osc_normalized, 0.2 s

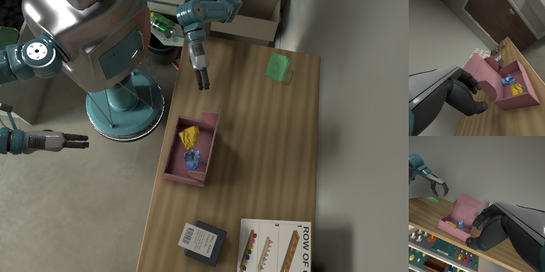R 359 -346 1072, 17 50 -85, 82 40 40, 32, tips 15 23 125, 21 70 125, 4 70 126. L 485 64 1014, 37 -17 -91, -75 52 -40, 31, tips 15 -23 124, 21 -70 125, 4 -70 125. Base. Camera 751 -344 1919, -14 28 -95, 76 64 8

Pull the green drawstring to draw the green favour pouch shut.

[0.000, 0.000, 0.000, 0.000, 0.000, 0.000, 0.34, 0.000, 0.000, 0.000, 0.000, 0.000, 0.000, 0.000, 0.000, 0.000, -0.049, 0.161, -0.010, 0.048, 0.048, -0.092, 0.35, 0.000, 0.000, 0.000, 0.000, 0.000, 0.000, 0.000, 0.000, 0.000, 0.000, 0.000, 0.000]
